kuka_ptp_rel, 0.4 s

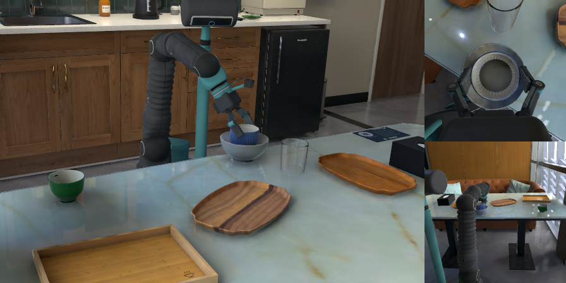R joints -37 5 90 28 58 129, 456 420 91, 13 60 -79, 98 -20 0, 87. Torso joints 140. Camera 2038 655 591, -93 -20 -32, -22 97 5

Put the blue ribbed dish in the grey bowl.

PTP_REL {A1 -0.35, A2 -0.12, A3 4.64, A4 1.40, A5 -4.13, A6 -2.33}
GRIP(72.0)
